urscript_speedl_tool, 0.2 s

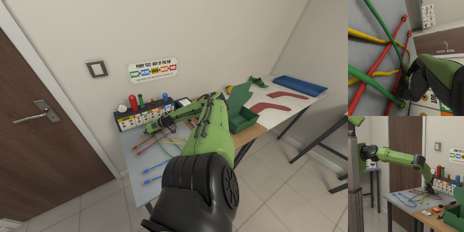R -165 609 568, -31 76 58, -88 0 -47, 9, tips 17 30 107, 18 65 108, 6 44 74, -10 40 66. Base. Head -69 40. Camera 613, 0 64 76, 100 0 0

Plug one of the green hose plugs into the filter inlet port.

speedl(in_tool([0.000, 0.000, 0.000, 0.00, 0.00, 0.00]), a=5)
rq_move(243)
set_thumb([0.000, 0.000, 0.000])
set_index([0.001, -0.009, 0.001])
set_middle([0.000, 0.000, 0.000])
set_ring([0.000, 0.000, 0.000])
set_base([0.000, 0.000, 0.00])
set_head([0.00, 0.00])
